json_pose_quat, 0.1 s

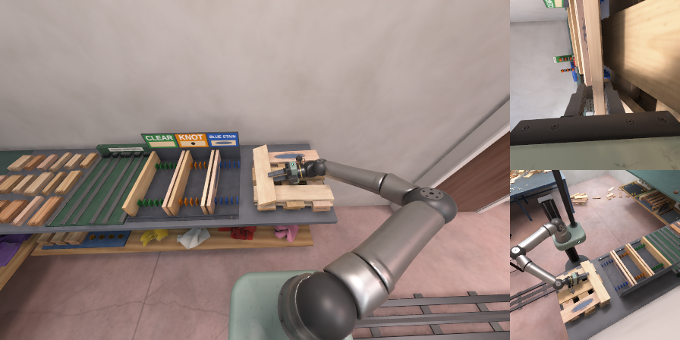R 521 55 118, 1 96 -29, 1 -29 -96, 29. Base. Camera 11 148 739, 67 -2 -74, -3 -100 0
{"arm": {"position": [0.521, 0.055, 0.118], "rotation": [0.597, -0.802, -0.002, -0.009], "gripper": 0.029}, "base": [0.000, 0.000, 0.000]}

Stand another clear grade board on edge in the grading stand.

{"arm": {"position": [0.522, 0.055, 0.113], "rotation": [0.562, -0.827, -0.004, -0.011]}}
